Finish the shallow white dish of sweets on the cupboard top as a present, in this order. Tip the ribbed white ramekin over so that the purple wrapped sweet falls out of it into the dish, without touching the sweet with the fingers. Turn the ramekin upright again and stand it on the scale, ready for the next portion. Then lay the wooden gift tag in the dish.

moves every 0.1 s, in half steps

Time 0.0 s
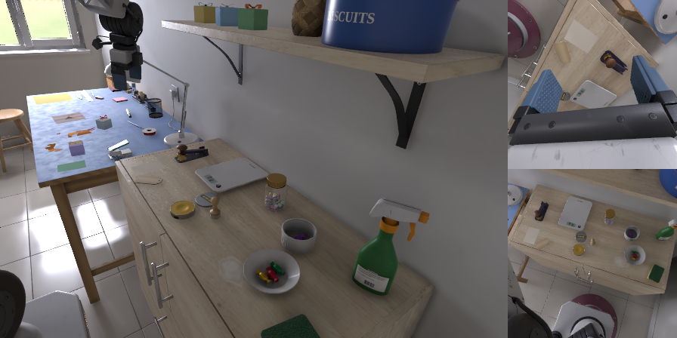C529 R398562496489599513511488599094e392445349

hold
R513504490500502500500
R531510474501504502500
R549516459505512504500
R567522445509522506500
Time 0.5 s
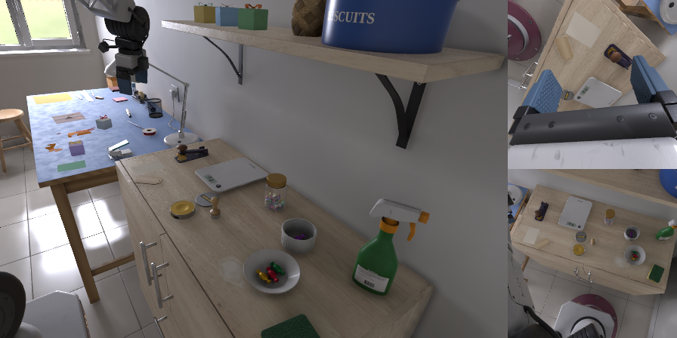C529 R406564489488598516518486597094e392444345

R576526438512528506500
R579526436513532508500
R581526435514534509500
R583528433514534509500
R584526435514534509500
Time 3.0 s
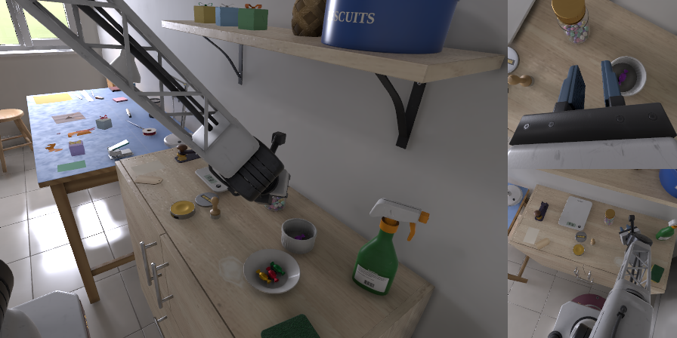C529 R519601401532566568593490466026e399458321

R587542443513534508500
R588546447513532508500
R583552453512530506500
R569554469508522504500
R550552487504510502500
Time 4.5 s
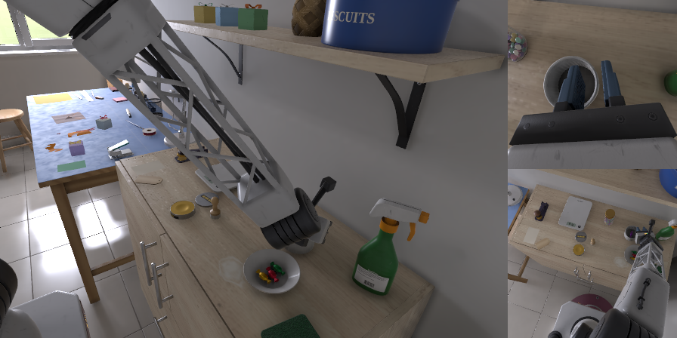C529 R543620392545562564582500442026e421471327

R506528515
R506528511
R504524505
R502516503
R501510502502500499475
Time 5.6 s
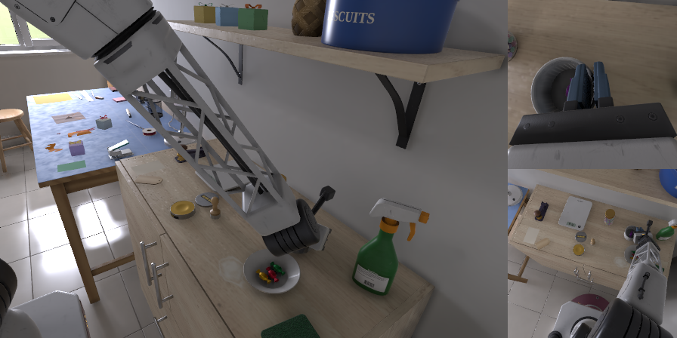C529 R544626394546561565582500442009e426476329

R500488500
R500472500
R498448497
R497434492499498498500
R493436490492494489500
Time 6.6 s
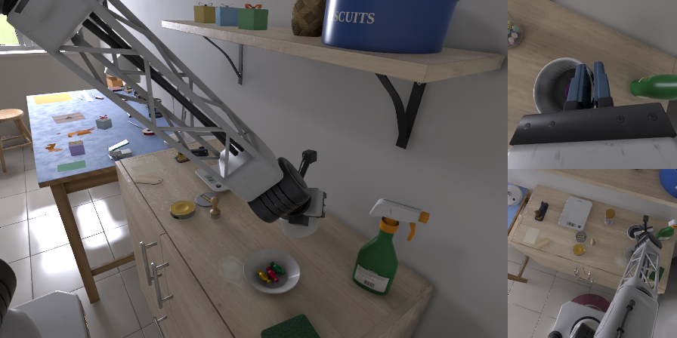C529 R540605390555562556583466456009e404470321

R482480489474488475500
R480482487473488478500
R481486484472486479500
R481492484469486478500
R479494486470488480500
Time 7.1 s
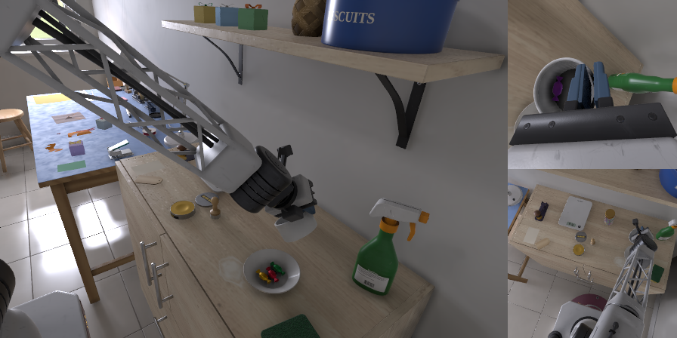C529 R534602387562564546577440479009e390474316

R479498486470488480500
R479500486468486481500
R479502486468486484500
R478504484468488484500
R481506484468488484500
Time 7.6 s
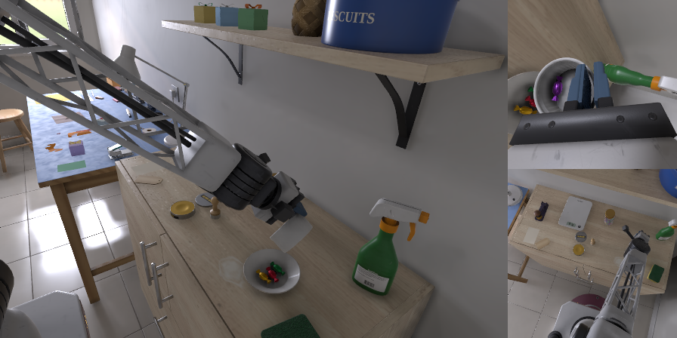C529 R529602382568565535566426508009e381478312

R481508484466486485500
R481510482466486488500
R481514482466486488500
R481516484466486488500
R480520483466486491500
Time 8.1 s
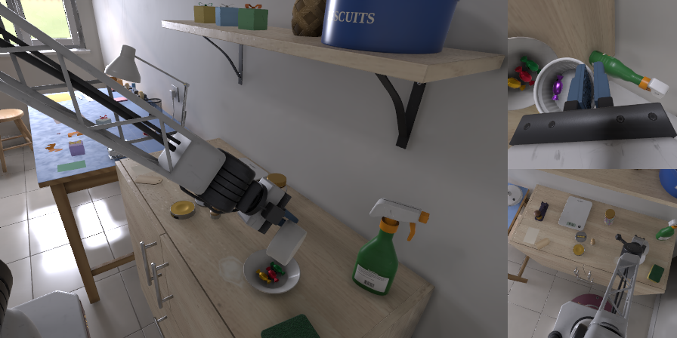C529 R524606378572566523554426541009e378478310

R482520483467486492500
R486524485472490496500
R490524490479492496500
R496516495
R499504498496498498500
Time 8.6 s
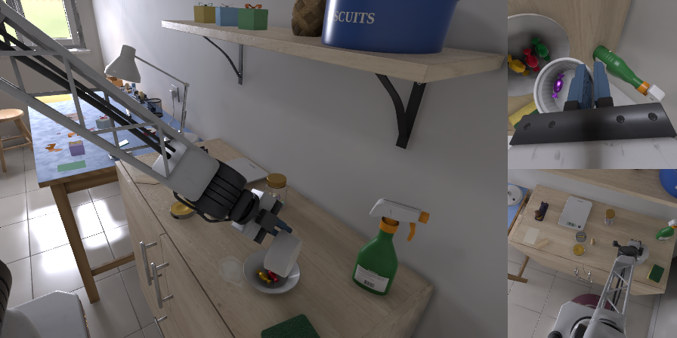C529 R521611375573566517547433557009e380476311

hold
hold
R495502504498498494500
R490504507495494486500e472536483
R486506508494492482500e466548478
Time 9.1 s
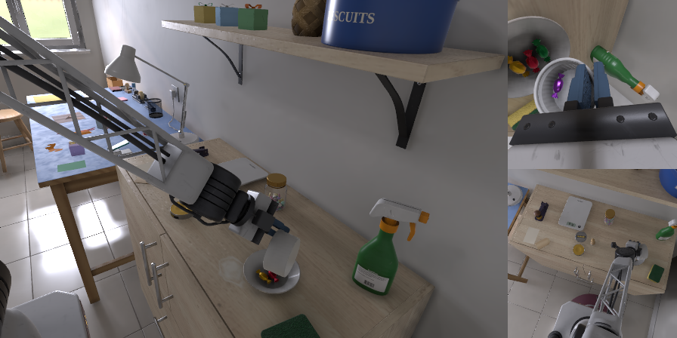C529 R520612376577562517541432561009e377479310

R486506508496494481500e462554476
R484506509497496480500e464556475
R483508510498496477500e465558473
R481508512497494472500e471556474
R481508512496494471500e484540482
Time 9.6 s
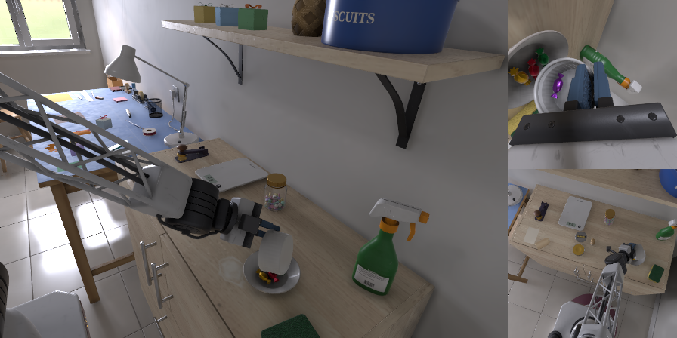C529 R515614379587545520523427564009e369494303

R482506509494494475500e497518492
R485504506492494479500e506504498
R488502504492496483500e508500501
R492502503494496485500e511498504
R492502503492496483500e512496506
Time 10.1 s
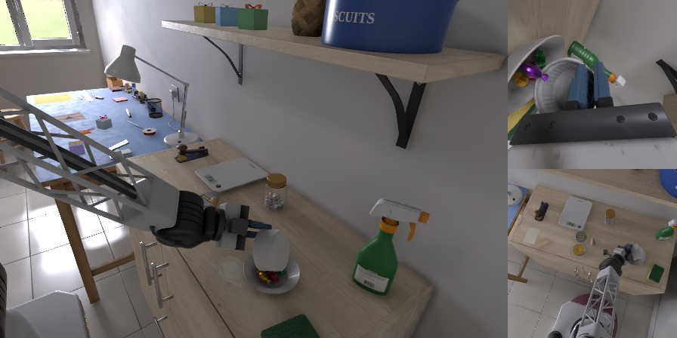C529 R512615380593530521507429570009e369496302

R490504503492498483500e515496506
R490504503494498485500e516496508
R492504503494498485500e518494511
R494502502494498485500e520494513
R494504502493498488500e520494513
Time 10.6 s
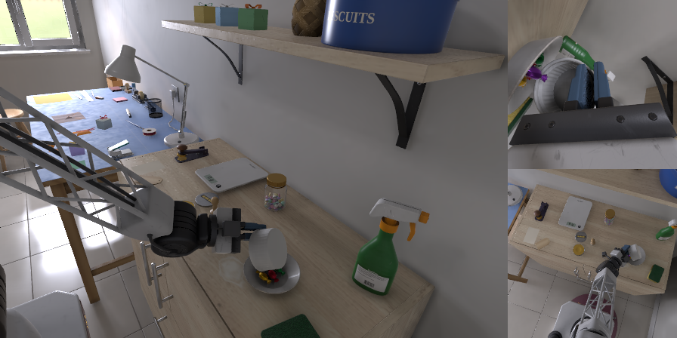C529 R510616381596518522496433574009e374495305

R495504504494498489500e520492513
R497502502497500492500e516492511
hold
hold
R502498499
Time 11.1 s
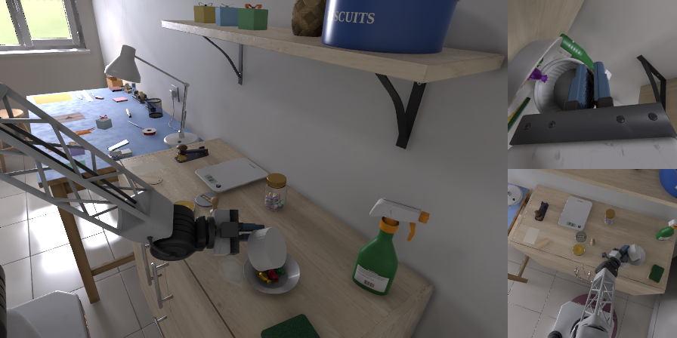C529 R509616381597514522493434575009e377494307

R508490497e504490505
R514478495500500500500e504480505
R516450498504500502500
R514422505511500504500
R506418518522500509500e469464476
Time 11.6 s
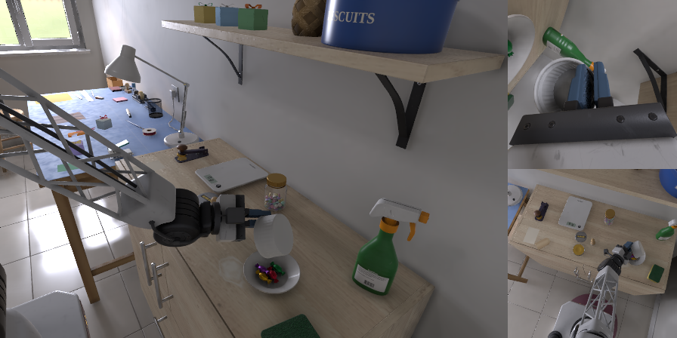C529 R512604382596516523495430571009e374489305

R497430532530500513500
R491446544532500516500
R489458553533500518500
R489470556533502518500
R489474558532502516500
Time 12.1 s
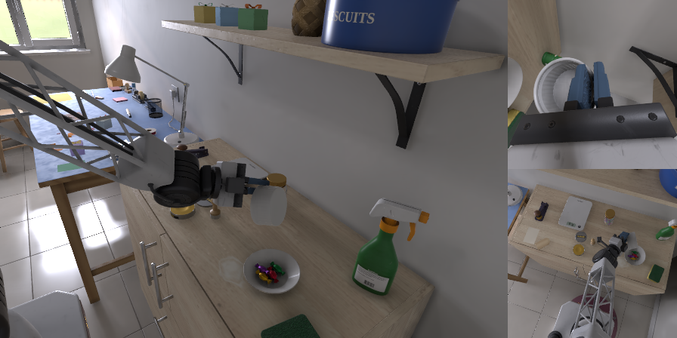C529 R510592395593523527508411546009e371483301

R490480557530502517500
R490484557532502519500
R490484557532504519500
R490488557532504519500
R492490556532504519500
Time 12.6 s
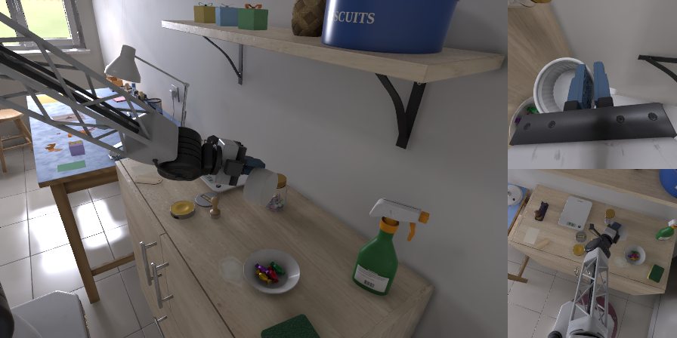C529 R507588410590530532526405517009e375481302

R492492556532504519500
R493490555530506520500
R493492555530506520500e517504512
R493494555530506520500e515506514
R492496556530508520500e518504517
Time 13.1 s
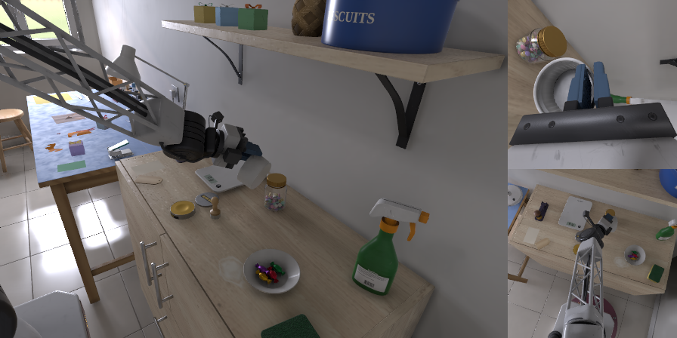C529 R506586425585537537544411488009e380481305

R493498555528508521500
R493498555528508521500
R492500553528508521500
R491500554527510522500
R492500556528510524500
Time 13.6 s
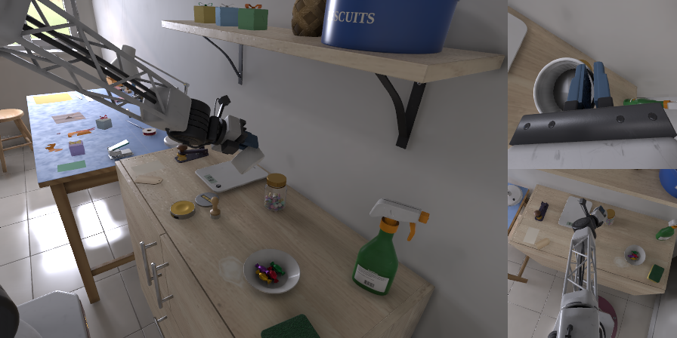C529 R503586440580544540558428462009e386481312

R493502555528510524500
R493504555527510522500
R492506556527512522500
R492508556525514524500
R490510557525514524500
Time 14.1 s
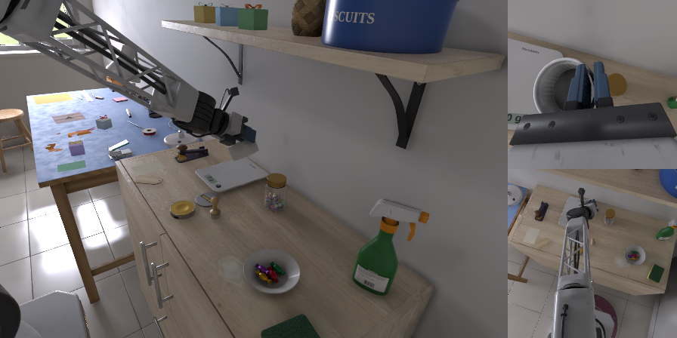C529 R502588455575551543565455439009e392481320

R489516556525512524500
R491522554525512524500
R491530554524514525500
R490538550524516525500
R490554540524516525500e518534534
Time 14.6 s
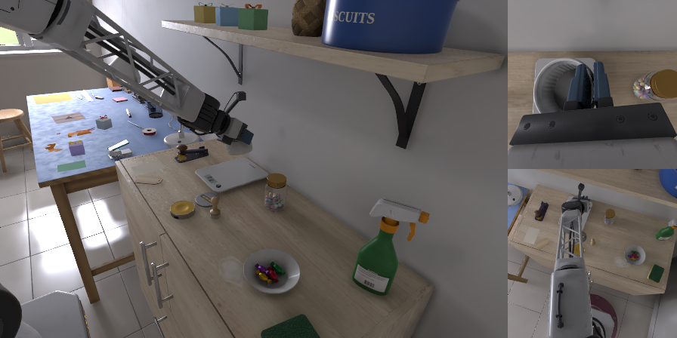C529 R499596470569557545562485423009e398484331

R493566530521516524500e516542528
R494582522518512521500e517548530
R495590514515510516500e521542534
R498578507e520528533
R498556504e515516526
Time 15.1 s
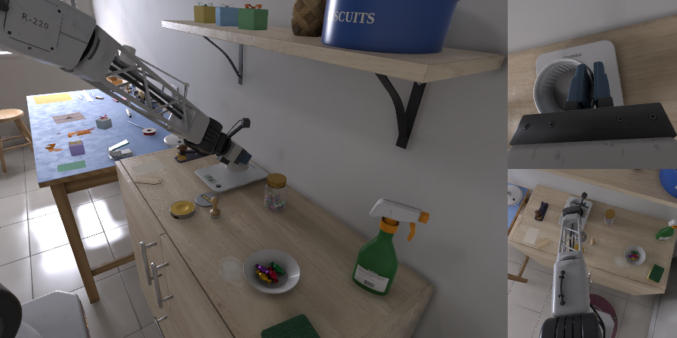C529 R498617474565561546556503417009e403495340

R500532503e510506517
R500522500e507502512
R500512500501500502500e506498508
R500510500501500502517e505496506
Re504498505
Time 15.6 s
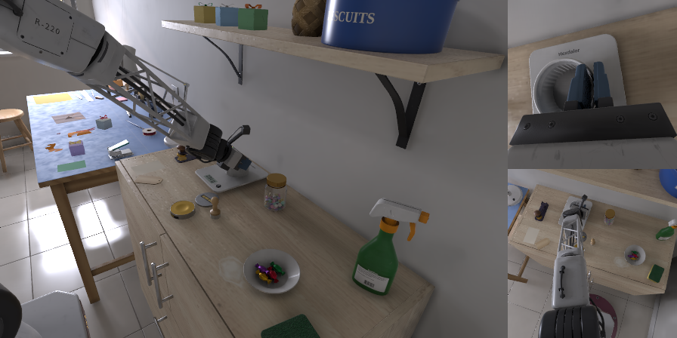C529 R498622474564561547556504417009e405495344

R499504498
hold
R500502500
hold
hold
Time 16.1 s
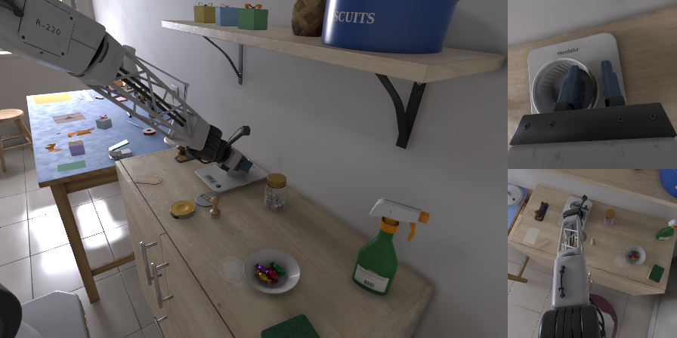C529 R498622474564561547556504417026e405495344

hold
R499488498
R495472496
R486450495500502500500
R474438492500504500500
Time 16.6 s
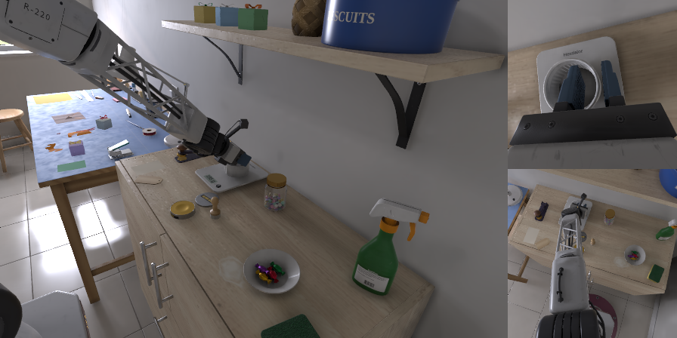C529 R496614473565561546555504417026e403491342

R443448490498512501500
R414468492495522504500
R395488493495526504500
R391502494495526504540
R389512495496526505540
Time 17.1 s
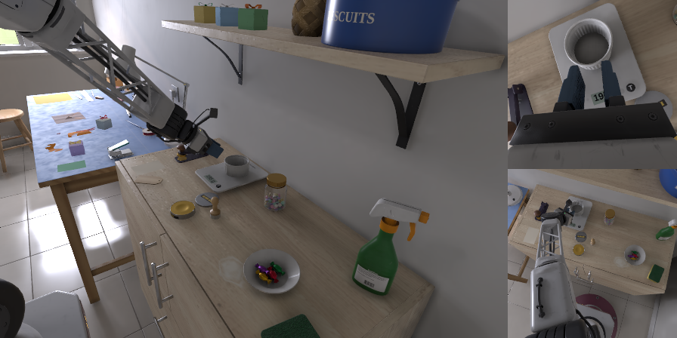C529 R471609471571564531538503407026e397480339

R389512495496526505540
R388512494498526504540
R386512495498526504531e481502514
R388512496496526505500
R388514496496526505500
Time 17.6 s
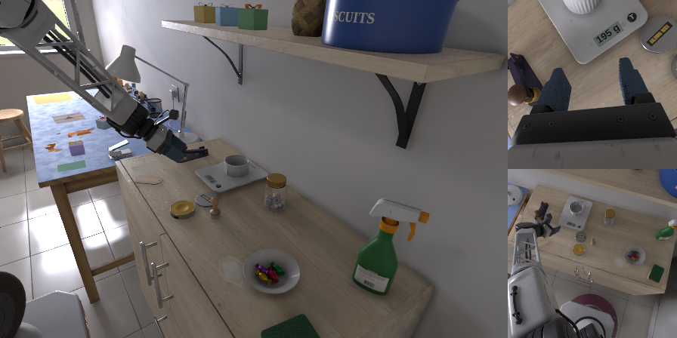C529 R441612470573567512515502401066e392479343

R388520494496526505500
R390526492496526505500
R396538495498524504500
R406550495499524506500
R439558495499518506500e485528544
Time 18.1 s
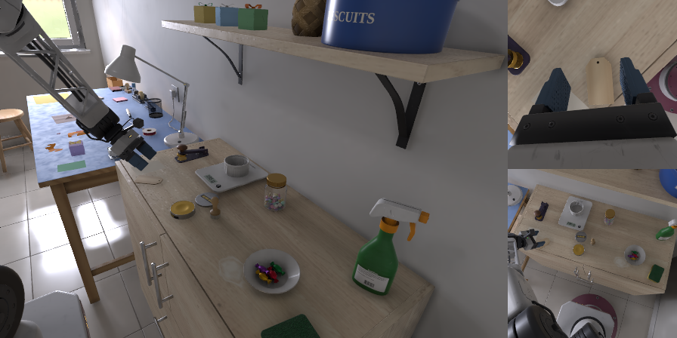C529 R414621468571570495493500400068e387481353

R472556496500510503500
R492536499
R497514500
hold
hold
R507508500
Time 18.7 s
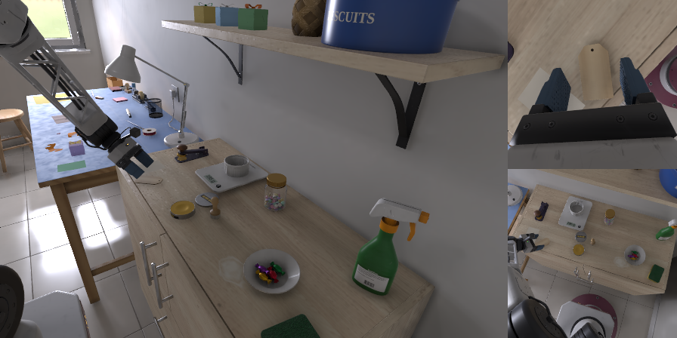C529 R413627468571570493490500401068e386485358

R514516499
R514520499
R513520500500502500500
R510516500
R507512500
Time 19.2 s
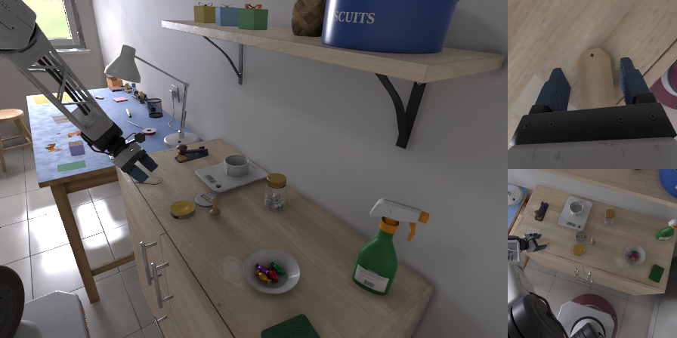C529 R416632468571570492489500401068e386486361

R504510499
R502510499
R502508499
hold
hold
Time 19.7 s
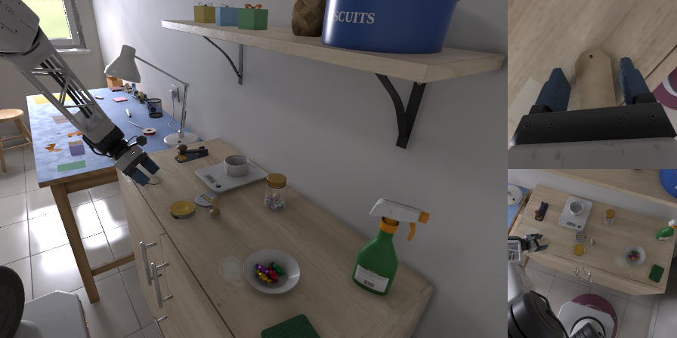C529 R417634468571570492489500401068e387487362

R500500500500500500467
R500502500
hold
hold
hold
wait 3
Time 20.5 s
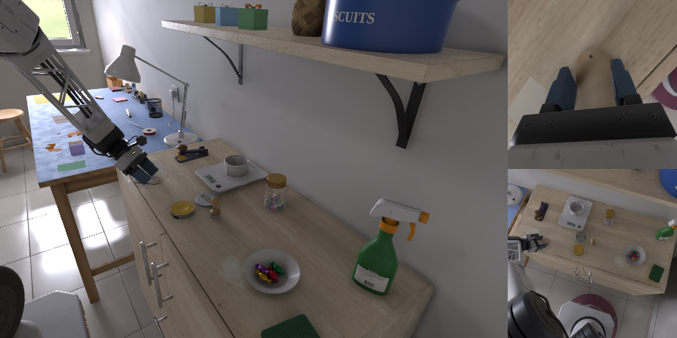C529 R417634468571570492489500401049e387487362

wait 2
R503488498
R506474495
R513452488
R522438479
R535426467
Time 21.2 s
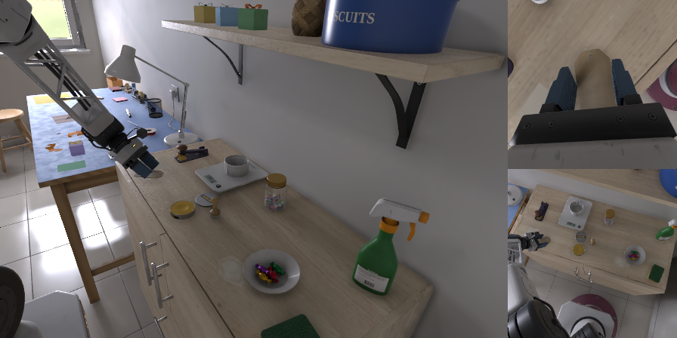C529 R419624465571570493489500401049e388482354

R547426453499498498500e511468414
R559436441e511474407
R568454434500498500500
R573472428
R575486424500498500500
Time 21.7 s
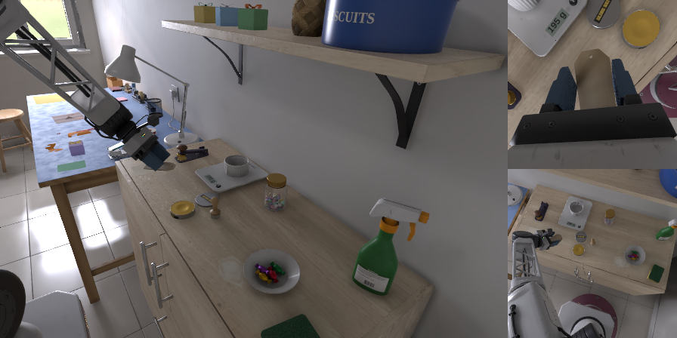C529 R436610449571571494491500400049e390475332

R575494424
R577496425499498498500e495498436
R577498423e491502437
R577498423499498498500
R577498425500498500500
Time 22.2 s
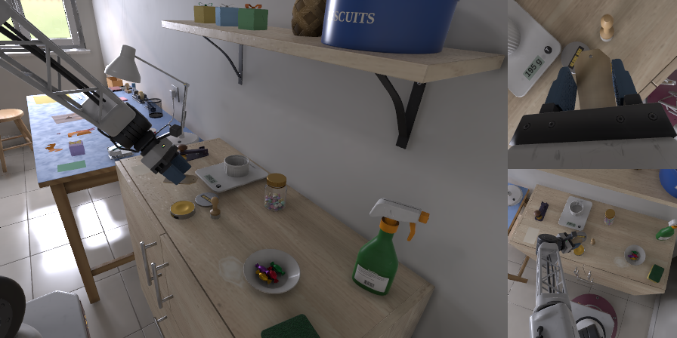C529 R456609428571570495493500400049e388474314

R577498425500498500500
R577498423
R577498423499498498500e473504460
R578498424
R578498424500498500500
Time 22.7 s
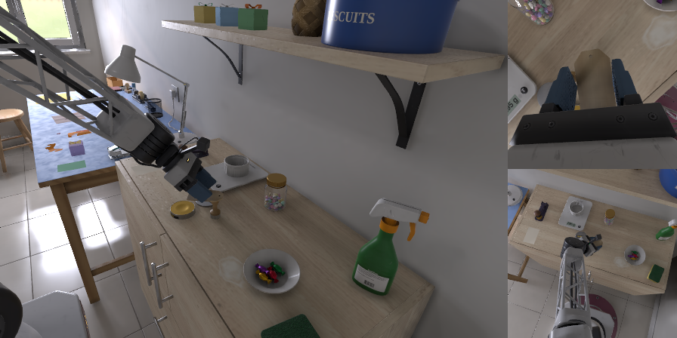C529 R477608408571570496495500400049e382474304

R575498424500498500500
R574498425
R573496428499498498500e476504498
R573500428e481506504
R573504428500498500500
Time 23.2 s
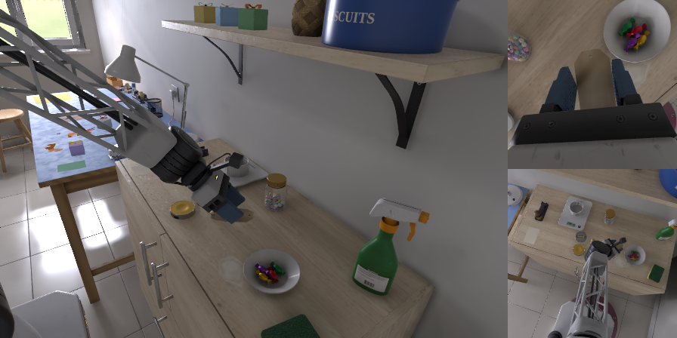C529 R497608388571571498497500400049e376474303

R575510429
R573522431
R570536433499498498500
R557544445
R539544461
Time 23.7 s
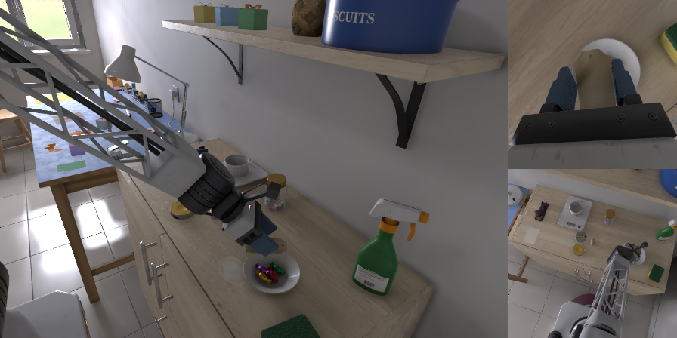C529 R515615370571571499499500400049e378477309

R522532479
hold
R503502500
hold
hold
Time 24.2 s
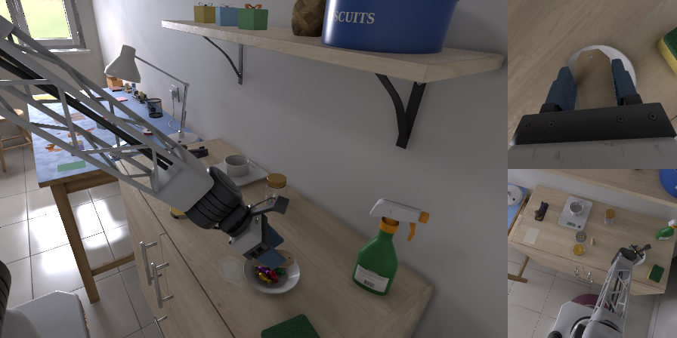C529 R518619367571570499499499400049e380480311

R500506500
R502514499
R503520500
R501524502
R500524500
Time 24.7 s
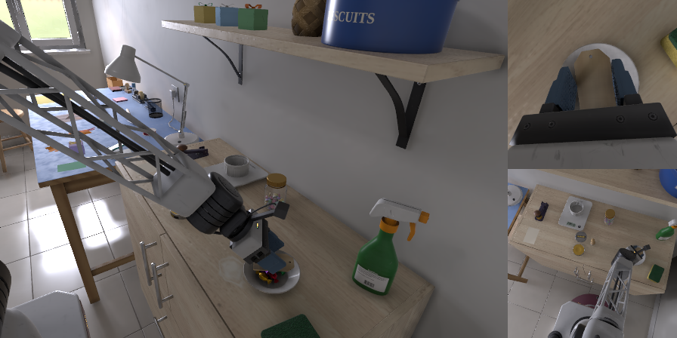C529 R518623367571570499499499400049e381483311

R500522500
R500514500502500499500
R500512500
R500508500
R500506500500500500515
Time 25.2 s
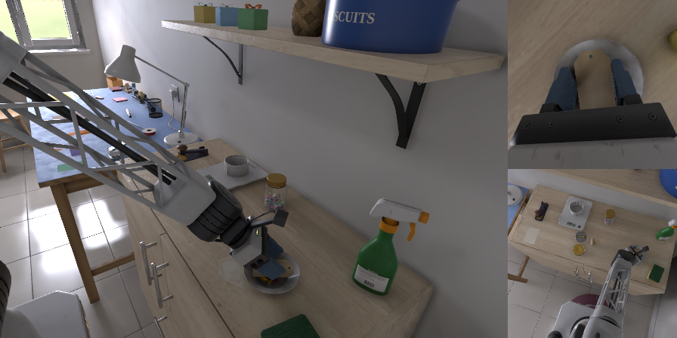C529 R518627367571570499499500400049e381486312

R500504500
hold
hold
hold
hold
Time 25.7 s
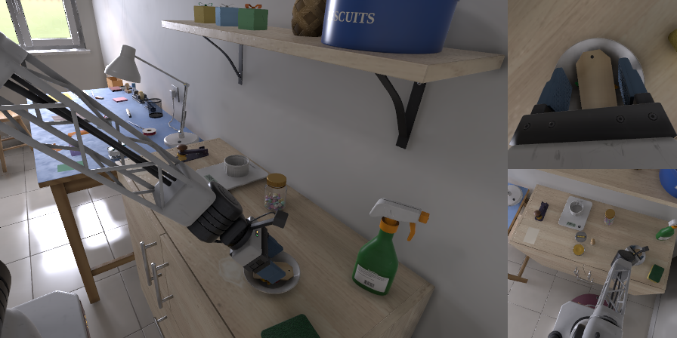C529 R518627367571570499499500400064e381487312

hold
hold
R497490500
R496478501
R490462500
R484448499500500500530e472468483
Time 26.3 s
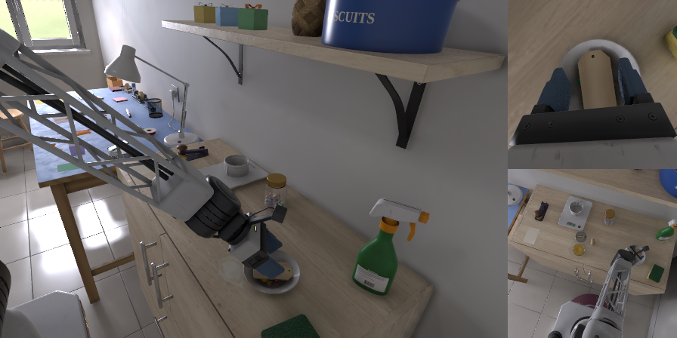C529 R517623367571570499499500400064e380483311

R470432500
R457422502
R448422501
R447428499
R454442502
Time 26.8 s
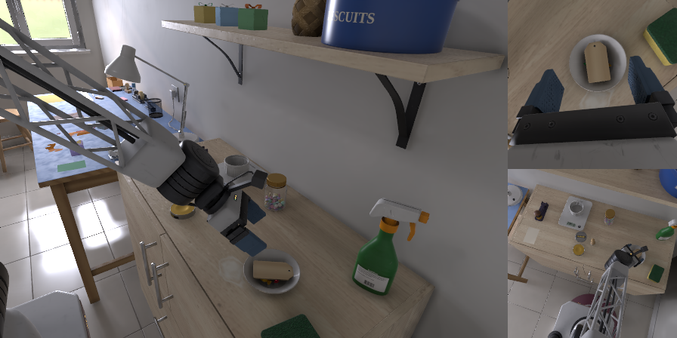C529 R506603367572570499499500400094e366472301

R466456501
R480476500
hold
hold
hold
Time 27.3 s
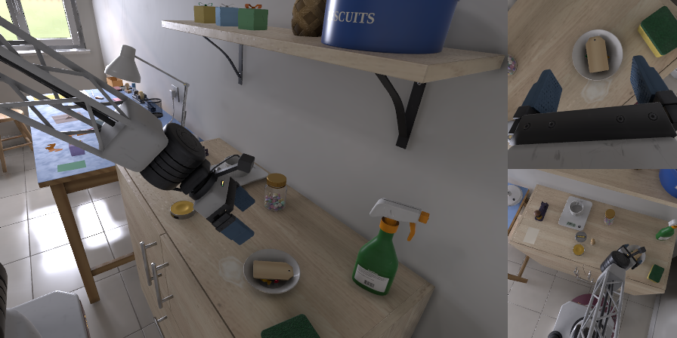C529 R501597367571570499499500400094e362469297

hold
hold
hold
hold
hold
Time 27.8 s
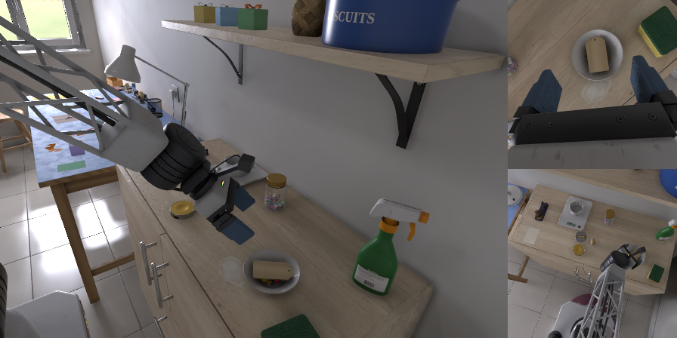C529 R501597367571570499499500400094e362469297

done
